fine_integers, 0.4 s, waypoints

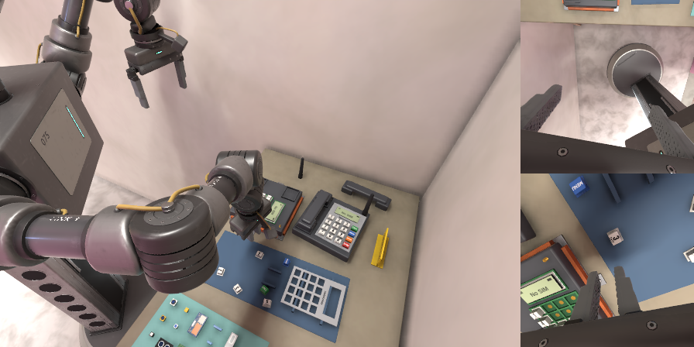R 552 -178 70, 6 9 -99, -78 -61 -10, 19. L 376 70 394, 0 0 -100, -76 -65 0, 110. Base. Camera 495 -614 754, 12 69 -71, 98 -19 -1
55163,-17809,6979,-27318,13256,-164,1928,37550,6966,39438,-28539,13092,34,11000,0,0,0

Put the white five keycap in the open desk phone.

49072,-28714,5303,-26634,16436,-33,1928,37549,7035,39437,-28603,12953,44,11000,-2,0,3
